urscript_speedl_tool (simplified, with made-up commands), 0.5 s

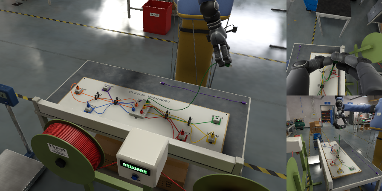R 387 643 997, 41 87 -26, -39 -10 -92, 0, tips 0 -14 161, 15 0 157, -15 16 162. Base. Camera 1184, 0 64 76, 100 0 0

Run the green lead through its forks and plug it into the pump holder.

speedl(in_tool([-0.003, 0.004, -0.001, 0.00, 0.00, 0.00]), a=5)
rq_move(255)
set_thumb([0.000, 0.000, 0.000])
set_index([0.000, 0.000, 0.000])
set_middle([0.000, 0.000, 0.000])
set_base([0.000, 0.000, 0.000])
